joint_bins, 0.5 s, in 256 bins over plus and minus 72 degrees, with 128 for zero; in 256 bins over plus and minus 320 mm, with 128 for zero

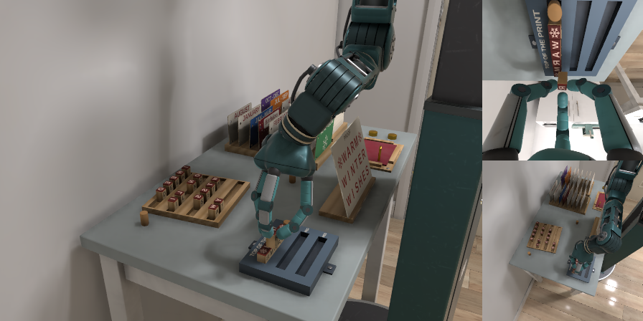R joints -101 0 94 -34 -93 -52, 73 369 80, -6 42 -90, -93 31 21, 16, tips 0 -18 152, 14 8 152, -12 7 151. Torso joints 825. Base. Camera -238 854 472, 55 -72 -43, -80 -60 -1

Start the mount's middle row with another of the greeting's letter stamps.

122 130 124 128 126 134 22 128 128 128 128 128 128 128 128 128 128 128 128 128
